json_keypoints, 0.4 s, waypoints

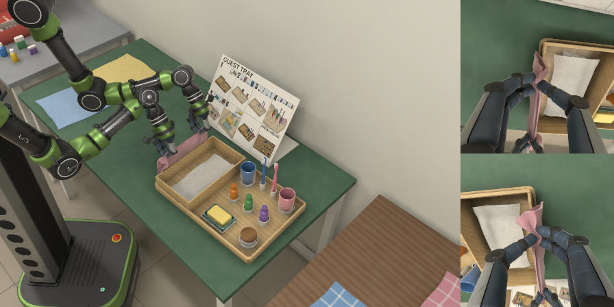R 471 91 136, 0 0 -100, -77 63 1, 0, tips 0 -8 143, 12 9 145, -12 10 145. L 579 221 137, -1 0 -100, 77 -63 -1, 1, tips 0 8 143, 12 -11 145, -12 -9 145. Base. Camera 765 -1023 1312, -4 69 -72, 100 6 0
{"right": {"points": [471.3, 90.4, 256.4, 478.7, 84.6, 136.3, 463.1, 97.3, 136.4], "thumb": [0.0, -8.0, 142.9], "index": [11.5, 8.5, 144.6], "middle": [-11.5, 10.0, 145.4]}, "left": {"points": [579.6, 221.4, 256.8, 586.6, 214.9, 136.7, 570.6, 228.0, 136.9], "thumb": [0.0, 7.9, 142.9], "index": [11.5, -10.7, 145.0], "middle": [-11.5, -8.7, 145.2]}, "base": [0.0, 0.0, 0.000]}

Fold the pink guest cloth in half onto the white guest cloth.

{"right": {"points": [496.9, 67.5, 246.9, 504.4, 61.6, 126.9, 488.9, 74.3, 127.0], "thumb": [0.0, 1.3, 137.9], "index": [11.5, 1.2, 141.5], "middle": [-11.5, 0.0, 141.3]}, "left": {"points": [605.5, 199.1, 247.5, 613.0, 192.7, 127.5, 597.6, 205.5, 127.5], "thumb": [0.0, -2.0, 138.1], "index": [11.5, -1.9, 141.3], "middle": [-11.5, -1.6, 141.8]}}
